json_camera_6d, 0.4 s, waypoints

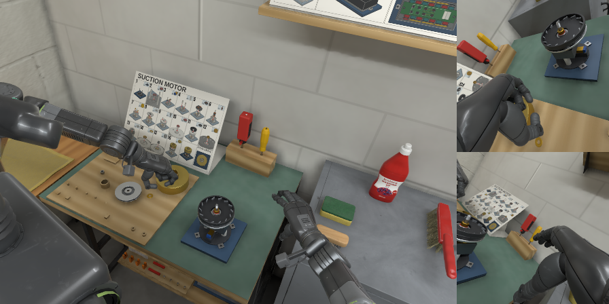R 146 184 911, -28 18 94, -11 -98 15, 96, tips 15 -12 123, 21 106 124, 4 106 125, -13 107 122, -28 104 102. L -216 113 1021, -6 78 63, -94 17 -29, 10, tips 17 -29 107, 18 -65 108, 6 -43 74, -10 -40 66, -21 -39 59. Base. Camera 868, 7 -76 -64
{"right": {"position": [0.146, 0.184, 0.911], "rotation": [-0.954, 0.063, -0.293, -0.112, -0.982, 0.154], "gripper": 0.096, "thumb": [0.015, -0.012, 0.123], "index": [0.021, 0.106, 0.124], "middle": [0.004, 0.106, 0.125], "ring": [-0.013, 0.107, 0.122], "little": [-0.028, 0.104, 0.102]}, "left": {"position": [-0.216, 0.113, 1.021], "rotation": [0.333, 0.608, -0.721, -0.941, 0.169, -0.292], "gripper": 0.010, "thumb": [0.017, -0.029, 0.107], "index": [0.018, -0.065, 0.108], "middle": [0.006, -0.043, 0.074], "ring": [-0.010, -0.040, 0.066], "little": [-0.021, -0.039, 0.059]}, "base": [0.000, 0.000, 0.000]}

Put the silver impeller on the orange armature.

{"right": {"position": [0.146, 0.184, 0.911], "rotation": [-0.954, 0.063, -0.293, -0.112, -0.982, 0.154], "gripper": 0.096, "thumb": [0.015, -0.012, 0.123], "index": [0.021, 0.106, 0.124], "middle": [0.004, 0.106, 0.125], "ring": [-0.013, 0.107, 0.122], "little": [-0.028, 0.104, 0.102]}, "left": {"position": [-0.352, 0.102, 1.091], "rotation": [0.331, 0.623, -0.709, -0.941, 0.164, -0.295], "gripper": 0.010, "thumb": [0.017, -0.029, 0.107], "index": [0.018, -0.065, 0.108], "middle": [0.006, -0.043, 0.074], "ring": [-0.010, -0.040, 0.066], "little": [-0.021, -0.039, 0.060]}, "base": [0.000, 0.000, 0.001]}
